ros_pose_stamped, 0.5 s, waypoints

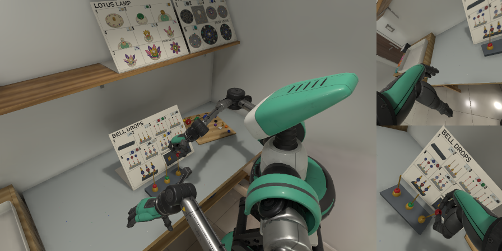R 484 -110 148, 1 1 -100, 97 -23 1, 7, tips 17 31 106, 18 61 108, 6 45 63, -10 43 56, -22 42 51. L 415 299 231, -1 0 -100, -100 0 1, 96, tips 15 12 123, 21 -106 124, 4 -106 125, -13 -107 122, -28 -104 102. Base. Camera 180 654 883, 26 -78 -56, -95 -31 0
right_pose: {position: {x: 0.4839, y: -0.1097, z: 0.1478}, orientation: {x: 0.783, y: 0.621, z: 0.008, w: 0.001}}
right_gripper: {position: 0.0066}
right_thumb: {thumb_x: 0.0166, thumb_y: 0.0314, thumb_z: 0.1064}
right_index: {index_x: 0.0179, index_y: 0.0614, index_z: 0.1082}
right_middle: {middle_x: 0.0064, middle_y: 0.0445, middle_z: 0.0628}
right_ring: {ring_x: -0.0101, ring_y: 0.0431, ring_z: 0.0557}
right_little: {little_x: -0.0222, little_y: 0.0422, little_z: 0.0507}
left_pose: {position: {x: 0.4150, y: 0.2990, z: 0.2313}, orientation: {x: 0.707, y: -0.707, z: -0.004, w: 0.001}}
left_gripper: {position: 0.0960}
left_thumb: {thumb_x: 0.0151, thumb_y: 0.0120, thumb_z: 0.1231}
left_index: {index_x: 0.0211, index_y: -0.1057, index_z: 0.1242}
left_middle: {middle_x: 0.0040, middle_y: -0.1062, middle_z: 0.1253}
left_ring: {ring_x: -0.0125, ring_y: -0.1069, ring_z: 0.1216}
left_little: {little_x: -0.0281, little_y: -0.1044, little_z: 0.1022}
base: {forward: 0.0000, left: 0.0000, turn_left: 0.000}

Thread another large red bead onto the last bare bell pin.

right_pose: {position: {x: 0.4840, y: -0.1102, z: 0.1402}, orientation: {x: 0.784, y: 0.621, z: 0.008, w: 0.001}}
right_gripper: {position: 0.0000}
right_thumb: {thumb_x: 0.0161, thumb_y: 0.0352, thumb_z: 0.1035}
right_index: {index_x: 0.0191, index_y: 0.0543, index_z: 0.1047}
right_middle: {middle_x: 0.0064, middle_y: 0.0445, middle_z: 0.0627}
right_ring: {ring_x: -0.0102, ring_y: 0.0433, ring_z: 0.0556}
right_little: {little_x: -0.0218, little_y: 0.0422, little_z: 0.0506}
left_pose: {position: {x: 0.4150, y: 0.2988, z: 0.2313}, orientation: {x: 0.707, y: -0.707, z: -0.004, w: 0.001}}
